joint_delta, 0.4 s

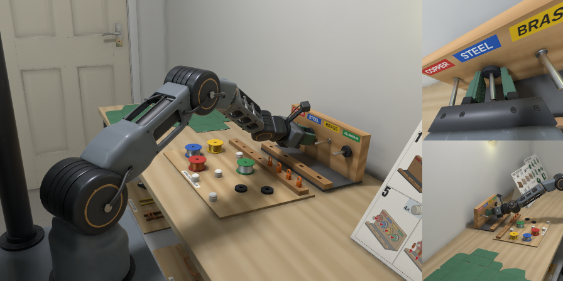R joints -26 58 67 -125 24 -30, 762 268 883, 94 8 -32, 0 -97 -26, 32. Torso joints 402. Base. Camera -4 -639 1314, 40 84 -37, 90 -43 2

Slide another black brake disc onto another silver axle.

R499505490518501484468 B500500500
